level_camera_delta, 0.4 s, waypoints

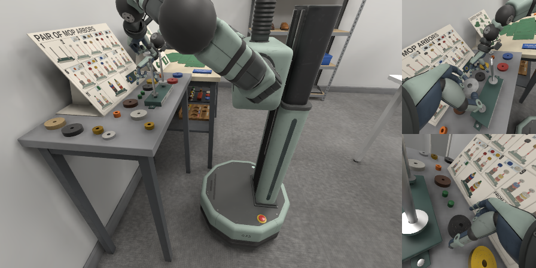R -256 292 857, 18 92 -34, -88 0 -48, 56, tips 13 -7 104, 13 86 104, 5 37 62, -9 34 56. L -186 146 704, 33 86 38, 75 0 -66, 20, tips 14 -17 90, 14 -62 91, 5 -37 57, -9 -35 50. Base. Camera 1150, 0 57 82, 100 0 0

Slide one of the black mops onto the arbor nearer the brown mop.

R500500500500500501499t500500499i500500500m500500499r500499500 L500513500499500500485t500497499i500503499m500500498r500500499 B500500500
